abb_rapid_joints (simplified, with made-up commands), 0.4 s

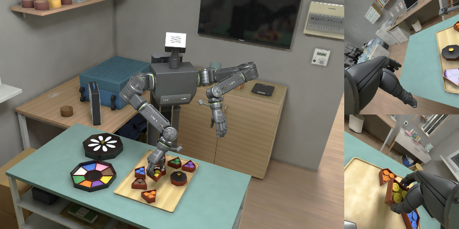R joints 107 25 -132 79 77 -75 120, 624 -247 98, 1 -1 -100, 46 -89 2, 49, tips 13 9 104, 20 70 105, 5 71 105, -8 34 50, -18 33 45. L joints 121 35 -114 112 74 -67 82, 529 93 235, 0 0 -100, -100 0 0, 81, tips 13 10 103, 18 -89 104, 3 -90 105, -11 -90 102, -24 -88 86. Torso joints 700. Base. Camera 1892 -610 1143, -83 28 -48, 29 96 6
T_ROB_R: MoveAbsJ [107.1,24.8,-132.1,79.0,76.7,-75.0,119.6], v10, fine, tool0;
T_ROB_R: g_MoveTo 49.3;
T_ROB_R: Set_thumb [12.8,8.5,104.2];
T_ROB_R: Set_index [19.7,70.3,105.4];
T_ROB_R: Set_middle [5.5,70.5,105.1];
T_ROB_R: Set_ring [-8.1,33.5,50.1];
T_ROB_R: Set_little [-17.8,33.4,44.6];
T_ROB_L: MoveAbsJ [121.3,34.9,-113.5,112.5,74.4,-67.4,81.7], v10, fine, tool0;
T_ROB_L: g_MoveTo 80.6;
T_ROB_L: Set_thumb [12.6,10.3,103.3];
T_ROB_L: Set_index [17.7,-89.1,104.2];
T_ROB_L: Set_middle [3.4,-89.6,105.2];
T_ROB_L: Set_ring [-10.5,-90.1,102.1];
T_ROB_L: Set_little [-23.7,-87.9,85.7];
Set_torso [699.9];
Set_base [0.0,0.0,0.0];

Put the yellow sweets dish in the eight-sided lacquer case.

T_ROB_R: MoveAbsJ [110.8,38.5,-133.0,92.3,64.9,-64.9,106.4], v150, fine, tool0;
T_ROB_R: g_MoveTo 34.3;
T_ROB_R: Set_thumb [13.7,27.0,101.5];
T_ROB_R: Set_index [19.0,61.2,104.6];
T_ROB_R: Set_middle [5.4,61.5,103.2];
T_ROB_R: Set_ring [-8.1,33.5,49.0];
T_ROB_R: Set_little [-17.7,33.9,43.5];
T_ROB_L: MoveAbsJ [121.3,34.8,-113.5,112.4,74.4,-67.4,81.7], v10, fine, tool0;
